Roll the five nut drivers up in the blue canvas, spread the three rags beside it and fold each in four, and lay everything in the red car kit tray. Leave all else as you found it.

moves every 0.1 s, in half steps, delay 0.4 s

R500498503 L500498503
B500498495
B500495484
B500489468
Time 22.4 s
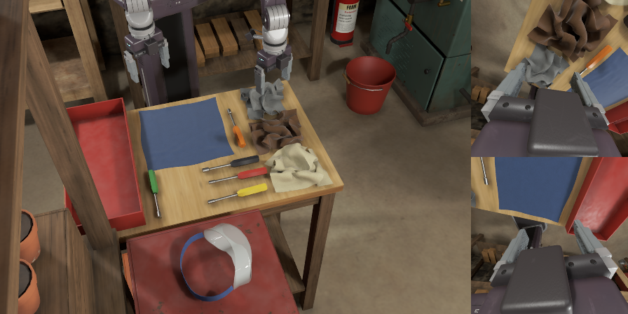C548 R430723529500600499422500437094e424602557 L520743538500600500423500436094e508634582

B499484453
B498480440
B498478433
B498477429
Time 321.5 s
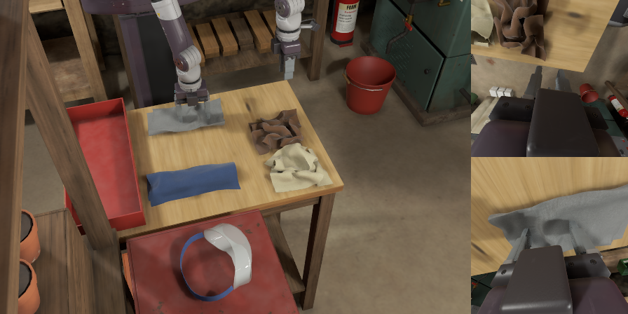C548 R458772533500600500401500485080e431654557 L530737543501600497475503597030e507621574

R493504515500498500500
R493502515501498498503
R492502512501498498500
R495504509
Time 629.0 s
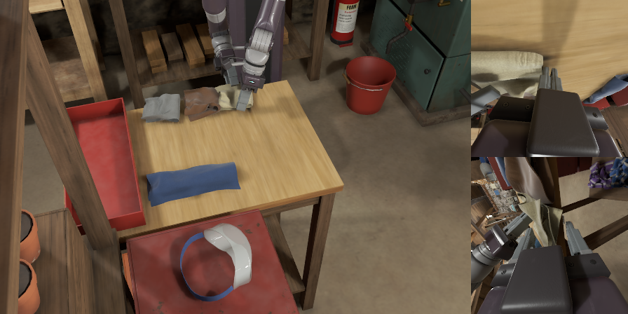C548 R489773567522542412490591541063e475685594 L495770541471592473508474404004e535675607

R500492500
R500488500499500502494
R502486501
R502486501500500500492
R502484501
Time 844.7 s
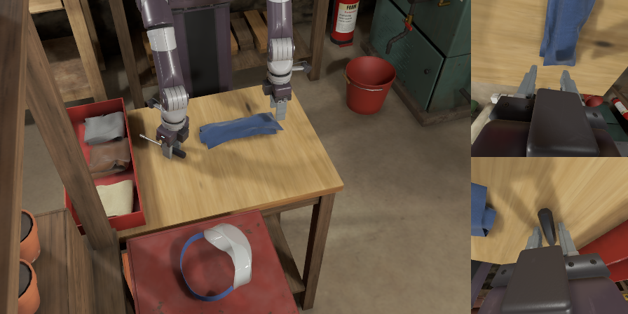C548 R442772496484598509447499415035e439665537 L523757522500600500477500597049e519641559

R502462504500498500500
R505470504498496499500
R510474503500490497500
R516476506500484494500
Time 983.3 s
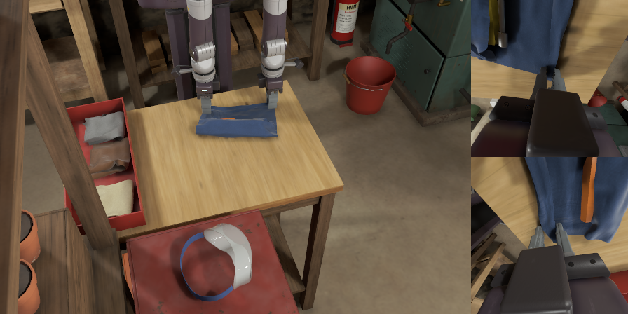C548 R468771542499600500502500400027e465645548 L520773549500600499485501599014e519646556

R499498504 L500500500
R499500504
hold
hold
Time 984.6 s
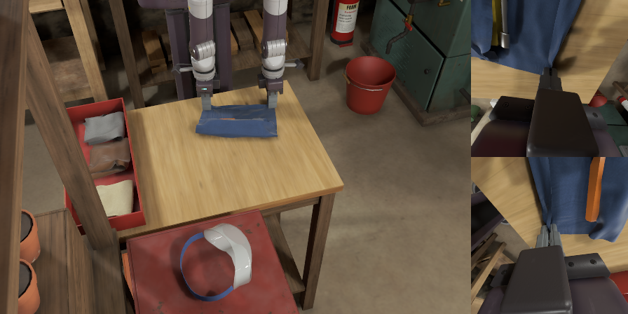C548 R467772544499600500502500400006e465645549 L520773548500600499485501599002e519646555

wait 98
L498498499
R500490500 L498488496502502501500
R500480497502502501500 L500476494503504500500
R500472494504504501500 L502466491506506500500
R498468493506504502500 L499460489506508500500
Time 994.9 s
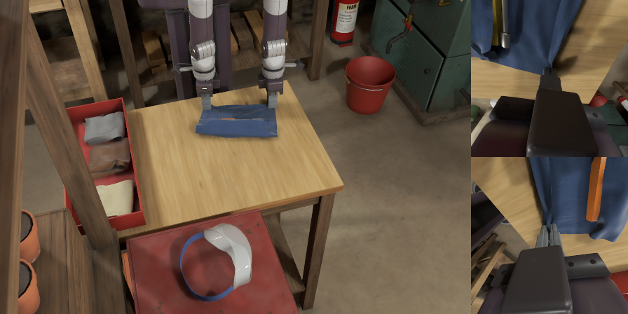C548 R467772545499600500502500400006e466645549 L520772548500600500485500599002e519646555

R499468492505504504500 L500458484506508500500
R499470489505502504500 L499462483503506500500
R499474486503502503500 L500466482503506500500
R499476486503502503500 L498468480
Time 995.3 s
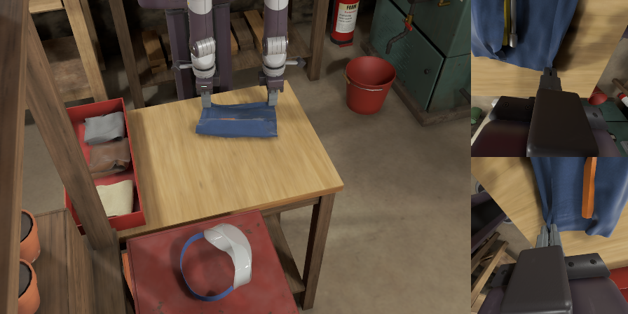C548 R468767544499600502501502400006e464641549 L521767546500600502489498599002e519642556

R499476483503502503500 L498468477500506500500
R500476482503502503500 L497470476
R500480482502502501500 L498472475500504500500
R500482479502502501500 L499476473500506500500
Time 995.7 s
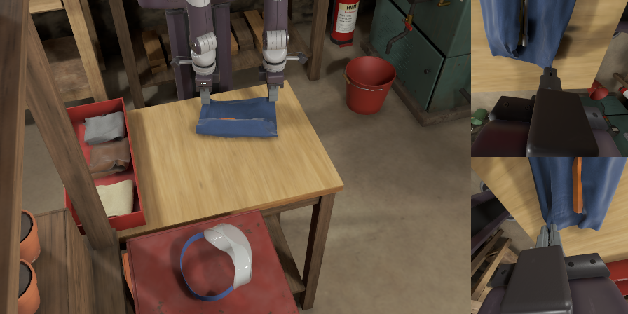C548 R467761541496600505498505400006e462636549 L521760542500600505493495600002e518636558

R500484479503502503500 L499482473
R498488480503502503500 L499486473500504500500
R500492479503502500500 L498490475500504500500
R498494477503502500500 L498492472500504500500
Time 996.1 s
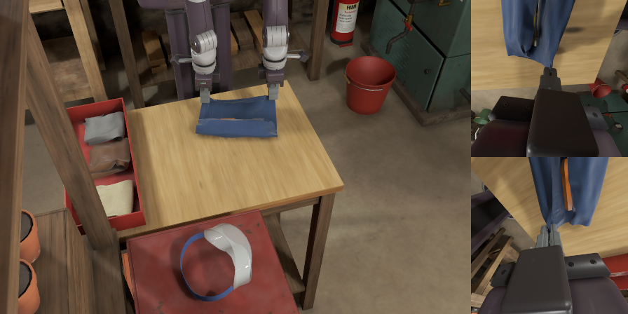C548 R467757537495600507497507400006e460633549 L520753536500600505497495600002e518632559

R499494476502502501500 L497492469
R499496476502502501500 L499494470500502500500
R498496477 L499496473502504501500
R500496479502500501500 L498496475
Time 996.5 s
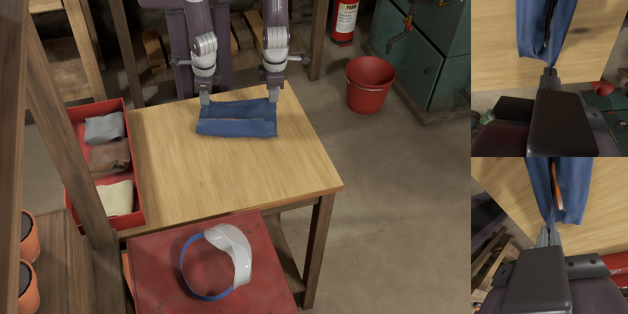C548 R467754531494599510495509401006e458632548 L520751530501600505500495600002e517632559

R500498484502500501500 L498496480
R499498489 L500496487
L500498494
R500498500
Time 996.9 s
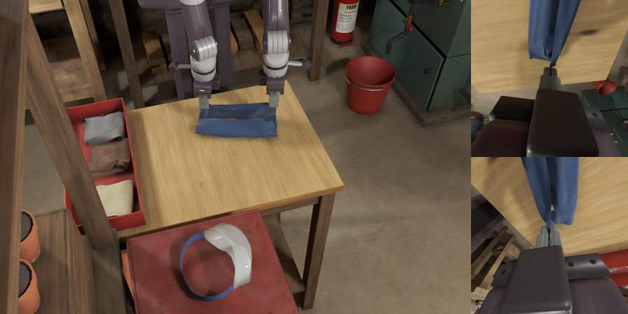C548 R467754526493599511494511401006e456634546 L520750523500600506502494600002e517634558

hold
hold
hold
hold
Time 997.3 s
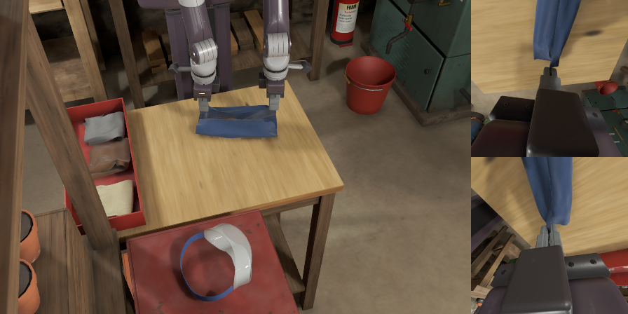C548 R467754524493599512494511401006e456635545 L520750520500600506502494600002e517636557

hold
R500498497501500498500 L501498496
R499500492503500497500 L500498487
R499502486502502494500 L499500483
R497502482504502493500 L498502480498502499500
R497502482504500493500 L500502479
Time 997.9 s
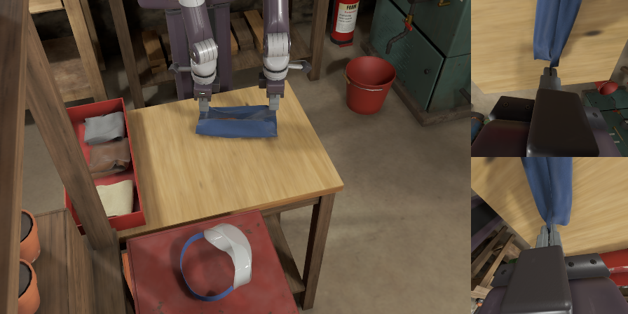C548 R467754524493599512494511401006e456635545 L520750520500600506502494600002e517636557

R499502483504500493500 L499500476
R497504485504502495500 L500502479497500500500
R498506487503502497500 L500504479
R499504486501500498500 L500506482
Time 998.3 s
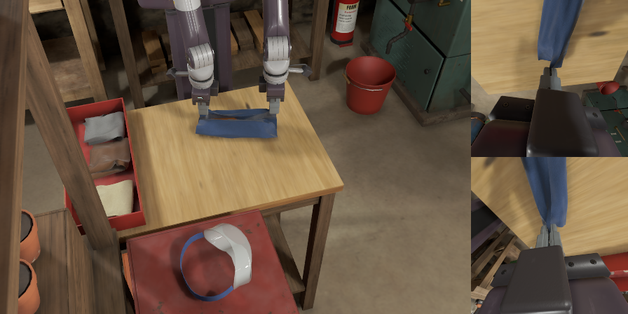C548 R467754520497599515494514401006e454637543 L520750516501600506503494600002e516639556

R498506487503500500500 L499508483498500499500
R499506489503500500500 L500512484
R499508492 L500516484497500500500
R499510492501500498500 L499520486
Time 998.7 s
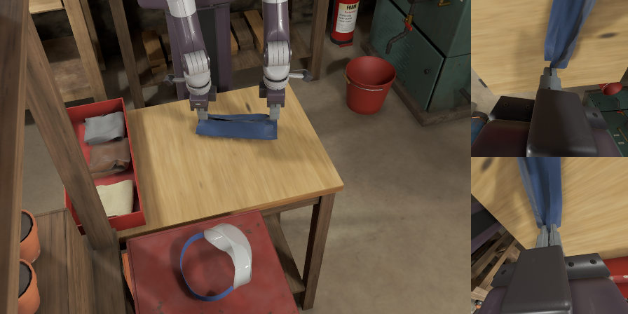C548 R466755516501599517494517402006e451640541 L520752511501600505503495600002e516642555

R499508492 L499520486497500500500
R498508493503500500500 L498520490
R498510493 L500518494
R498510496 L501518496
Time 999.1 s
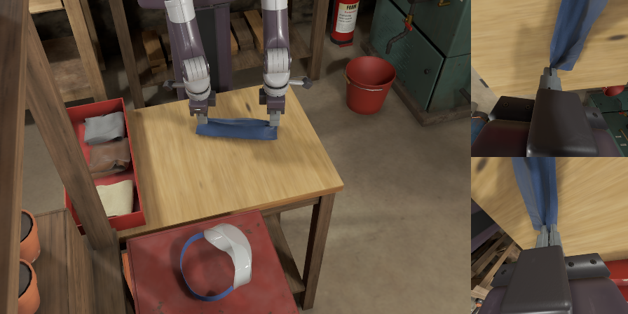C548 R466757514501598519494519402006e450643539 L520755507501600504503496600002e516647554

R500510497500500500500 L500520497
R500510497 L498518499
R500510497503500500500 L500518500
R498508499 L500514500
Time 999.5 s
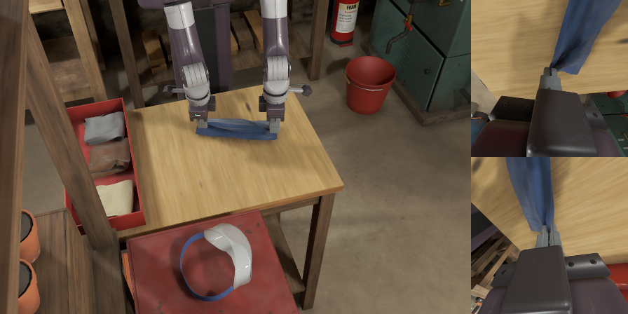C548 R466760512501598521494521402006e450647538 L520759505501600503503497600002e516653553

R498504499 L499510502
R500502500 L499504502
hold
R500498503
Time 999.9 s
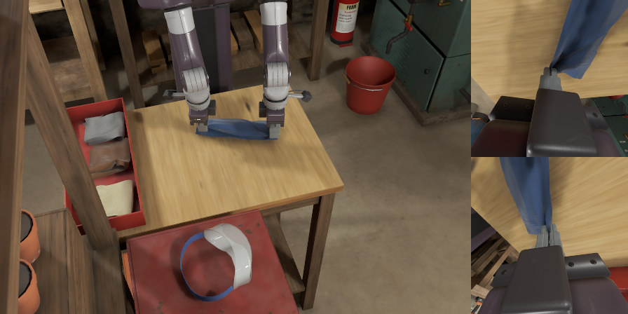C548 R466762511501597522494522403006e450650537 L520764504501600503503497600002e516658552

L500498503
hold
hold
hold
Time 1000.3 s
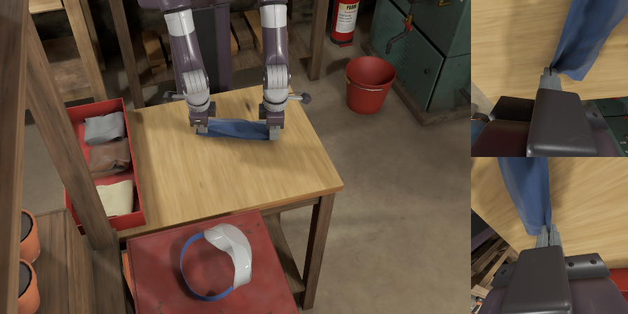C548 R466763510501597522494522403006e450652537 L520765504501600503503497600002e516660552

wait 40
R498498499
R497500497 L500498500
R495500493497500500500 L501500498497500500500
R495500490 L504500498
R496500489494500500500 L504500498497500500500
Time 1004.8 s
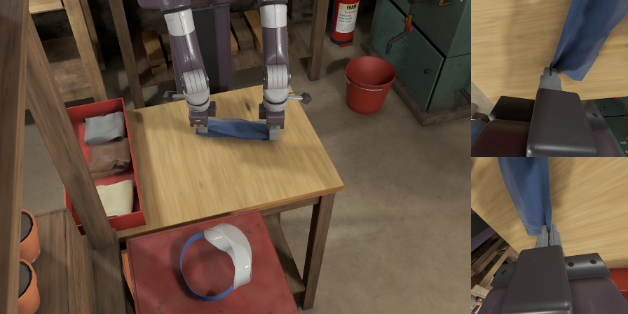C548 R466763510501598522494522403006e450652537 L520765504501600503503497600002e516660552

R495500490 L501500498497500500500
R495500490497500500500 L501500498497500500500
R495500490497500500500 L501498498497500500500
R498500493 L503498500
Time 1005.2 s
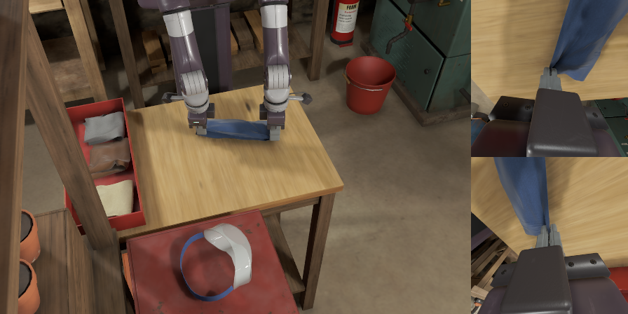C548 R465763508501598521494521402006e449652537 L521765503501600502503498600002e516660552

R497500497497500500500 L502498501498500499500
hold
R499498502 L499498502
hold
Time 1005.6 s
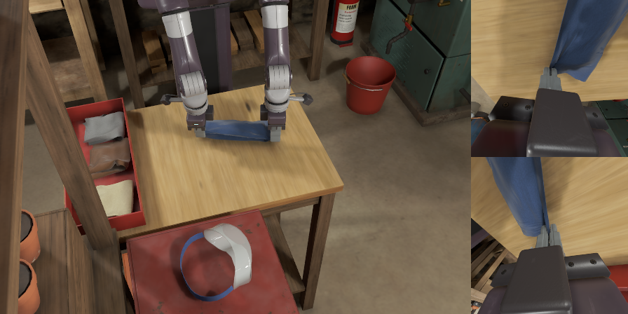C548 R464764506501598518494518402006e448653536 L521766502500600500503500600002e517660552

hold
R499500502
R499504502 L500502503
R497506503 L500506506
R499508504503500500500 L502508507
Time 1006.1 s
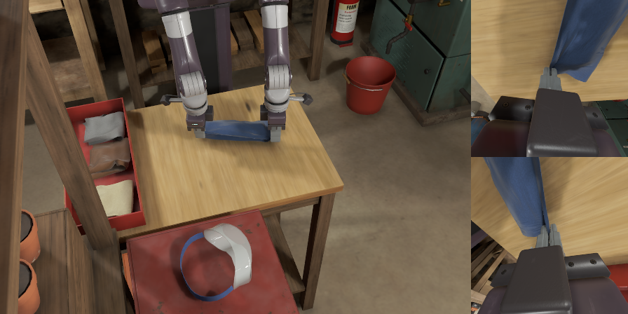C548 R464764505501598517494517402006e448653536 L521766502501600500503500600002e517660552

R499510504 L501508508503500500500
R500510503 L499508507
R499510504 L500508506
R499510504500500500500 L499506507
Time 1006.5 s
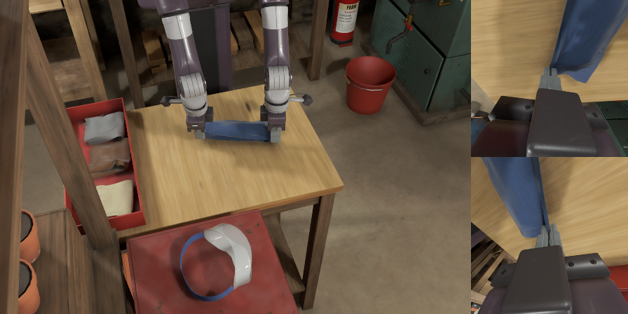C548 R464765506501598518494518402006e448654536 L521767503501600500503500600002e517660552

R499508504503500500500 L501506508503500500500
R499508504 L499506507
R499506504 L500506506
R499504504 L500504506
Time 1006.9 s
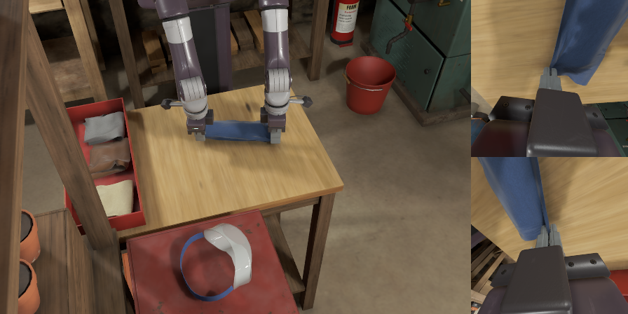C548 R464768506501598519494519402006e448656536 L521769504501600501503499600002e517662552

R499502504 L500502506
hold
hold
L500498503500500500510
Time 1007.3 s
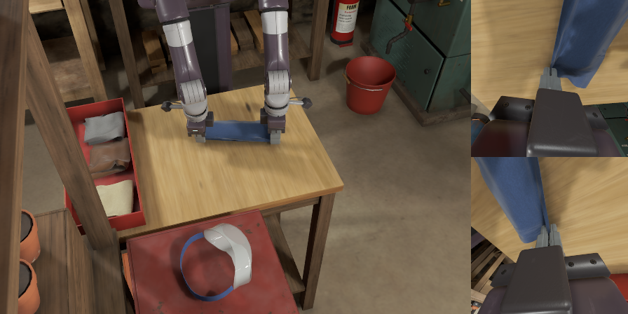C548 R464769506501598520494520402006e448659536 L521771505501600502503498600002e517664552

R500500500500500500505 L500498500500500500506
R498500499500500500508
R500498497 L500498497497500500506
R500498497497500500508 L500498497496500499512
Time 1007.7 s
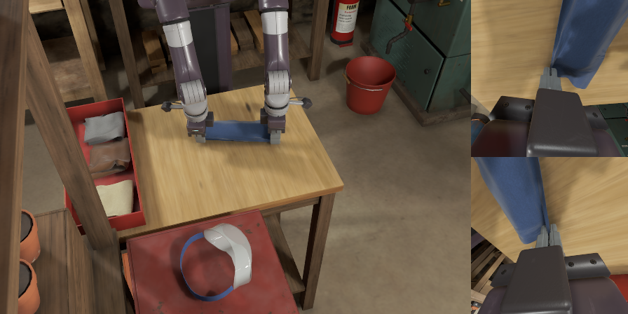C548 R464770507501598520494520402006e448659536 L521771505501600502503498600007e517664552

R500500497 L500498497496500499500
R498498496497500500503 L500496497497500500504
R498490493497500500500 L500490497497500500500
R498482493497500500503 L501484498497500500504
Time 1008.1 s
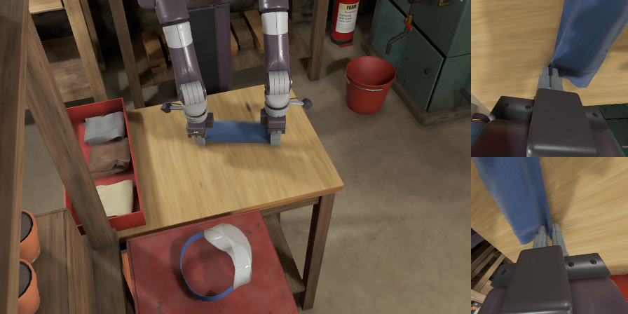C548 R464770506501598520494520402023e448660535 L521771504501600501503499600018e517664552

R497474495494500500500 L500474500497500500500
R497468495492500501504 L501464498497500500504
R498464496492500501500 L502464501
R500466497494500500512 L503466503500500500513
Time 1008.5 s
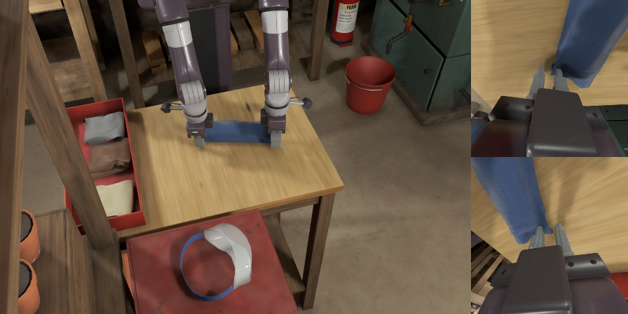C548 R464769504501598518494518402028e448659535 L521770503501600499503501600026e517663552

R499472504494500500500 L502470507
R500476513492500501513 L501474514500502500514
R499476523492500501500 L500476521503502500500
R498476530492500501513 L498476527503502500513
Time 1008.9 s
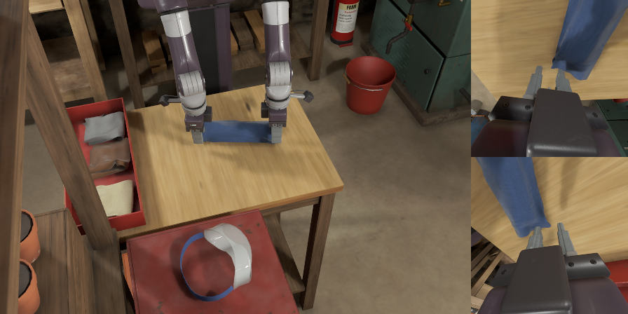C548 R463763503500599513493513401044e448652536 L522763503501600498503502600042e517657553

R500482534493500502500 L498482530
R501488533494500500511 L500488531502502501511
R501494533494500500500 L501494533
R501498533494500500511 L500498531501502498511
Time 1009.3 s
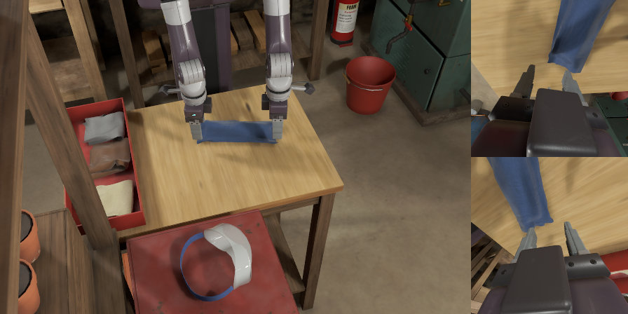C548 R463758506500600507493507400070e448644538 L522758506501600499503501600069e517650554

R500500531494500500500 L500500528
R499500526 L499502526500502500500
R500500516 L500500516
hold
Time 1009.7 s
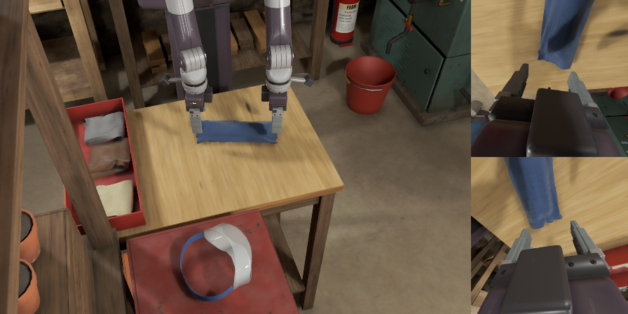C548 R464756513500600502493502400092e450637542 L522756512500600499505501600092e518644555

hold
hold
R499500502500498500500 L499500502
R499504502500496500500 L496504502500498500500
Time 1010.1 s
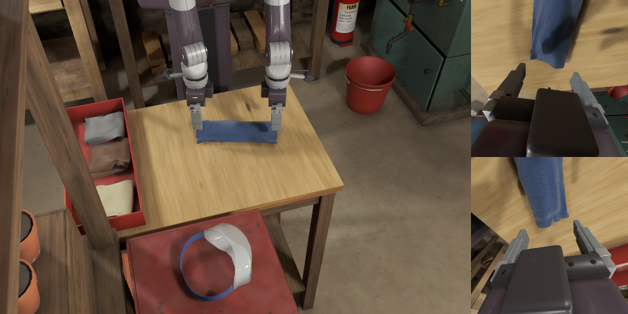C548 R464756517500600500493500400092e452635543 L522757516501600499506501600092e518642556

R499506502500496500500 L493506502500496500500
R499508502500496500500 L492506504500496500500
R497508503 L492508504
R497508503500498500500 L493508502500498500500
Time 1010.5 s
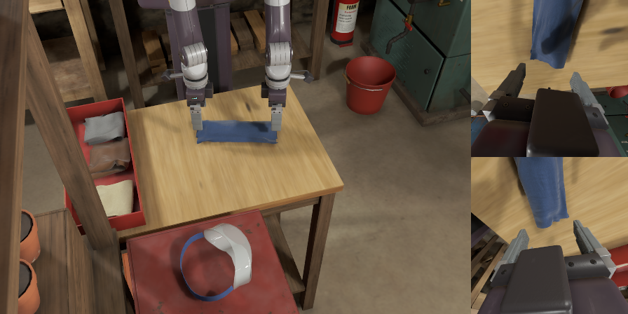C548 R464757517500600500494500400092e452636543 L522757516501600499506501600092e518642556

R499508502498496499500 L496508502500496500500
R502508501 L496508502
R500508503500498500500 L495508503500498500500
R499508502 L495510503
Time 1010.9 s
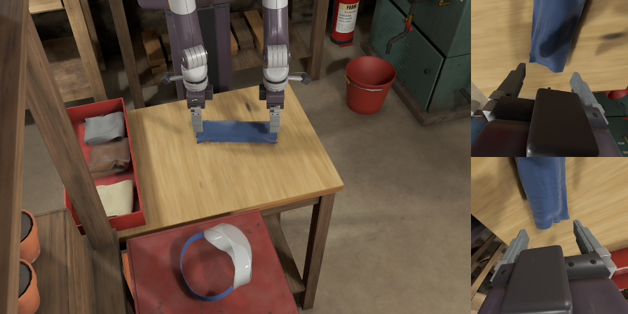C548 R463759517500600500497500400092e452637543 L520759516501600500503500600092e517644555

R499510502 L497510503
R499510502 L499510502
R500510503 L499508502
R500510503 L499508502
